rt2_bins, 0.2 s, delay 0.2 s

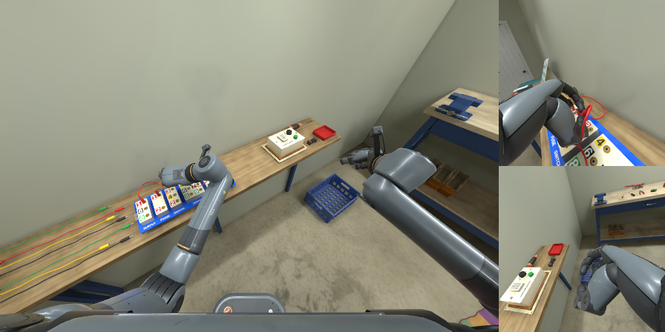R 521 -327 230, 59 40 -69, 42 -89 -16, 9, tips 17 28 107, 26 64 109, 6 44 75, -13 40 67. L 522 294 116, 33 42 -85, 28 -90 -34, 0, tips 17 -35 108, 25 -56 110, 6 -45 64, -14 -43 57. Base. Head 0 48. Camera 129 0 626, 67 0 -74, 0 -100 0

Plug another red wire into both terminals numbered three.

0 128 128 128 128 128 128 231 128 128 128 128 128 128 128 128 128 128 128 128 127 131 129 116 105 147 254 128 128 128 128 128 128 128 128 128 128 128 128 128 128 128 128 128
